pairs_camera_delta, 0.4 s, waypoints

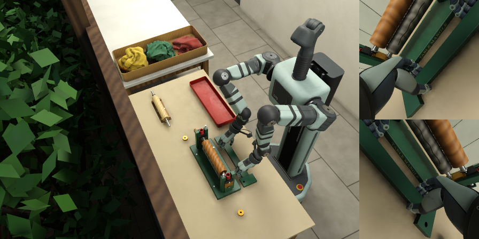R 275 154 1729, 9 62 78, -89 40 -22, 38, tips 13 13 105, 18 65 105, 3 64 106, -10 63 103. L 342 279 1623, 8 62 78, 95 -29 13, 38, tips 13 -13 105, 18 -65 105, 3 -64 105, -11 -63 102. Base. Camera 1487, -9 -62 -78

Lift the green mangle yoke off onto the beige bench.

R: position x=-4 y=-12 z=-15 rotation rx=-0.2 ry=-1.1 rz=-1.4 grip=+11 thumb thumb_x=-1 thumb_y=-5 thumb_z=+0 index index_x=+0 index_y=+5 index_z=+0 middle middle_x=+0 middle_y=+5 middle_z=+0 ring ring_x=+0 ring_y=+6 ring_z=+0 | L: position x=-2 y=-10 z=-15 rotation rx=+0.2 ry=+1.1 rz=+1.3 grip=+11 thumb thumb_x=+0 thumb_y=+6 thumb_z=+0 index index_x=+0 index_y=-5 index_z=+0 middle middle_x=+0 middle_y=-5 middle_z=+0 ring ring_x=+0 ring_y=-6 ring_z=+0 | base forward=+0 left=+0 turn_left=+0.0
